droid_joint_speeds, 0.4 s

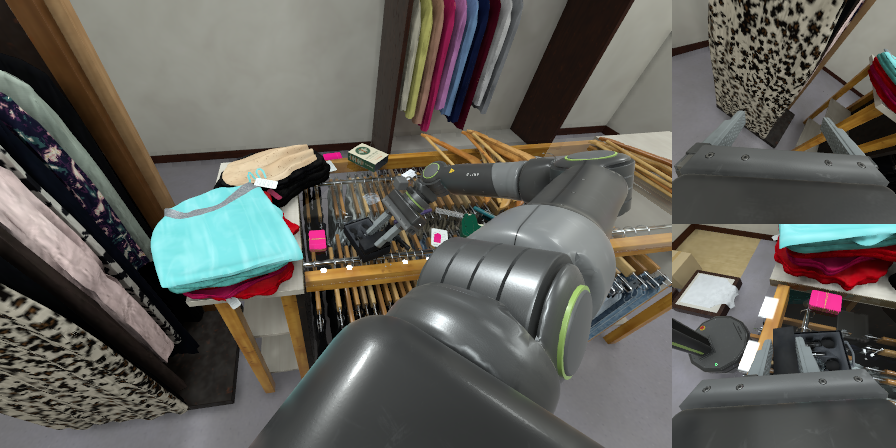R joints -30 78 84 -42 59 -108, 331 -534 71, 38 61 -69, 88 -47 7, 33. L joints 0 26 100 -122 45 -15, 550 286 30, 76 -43 -49, -31 -90 32, 110. Torso joints 871. Camera 103 -66 634, 43 -56 -71, -79 -61 0

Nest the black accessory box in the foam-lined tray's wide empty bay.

[0.08, -0.08, -0.05, -0.12, 0.10, 0.10, 0.73, 0.00, 0.00, 0.00, 0.00, 0.00, 0.00, 0.00, 0.000]
